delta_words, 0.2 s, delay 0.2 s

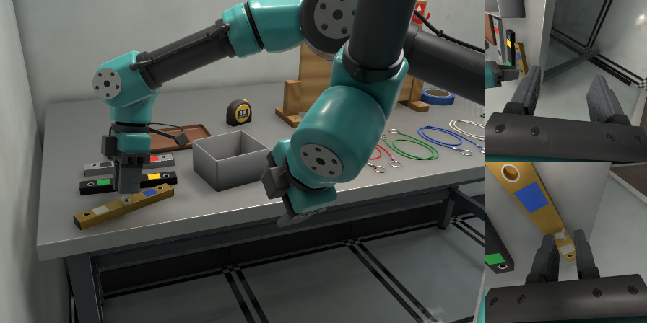R -214 429 762, -9 95 -30, 51 -22 -83, 23. L 64 342 579, -23 77 60, 33 64 -70, 60. Camera 1284, 1 44 90, 100 -1 0

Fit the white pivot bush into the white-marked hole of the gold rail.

R right 10 up 3 near 9 tipaway 6 cw 30 tipleft 3
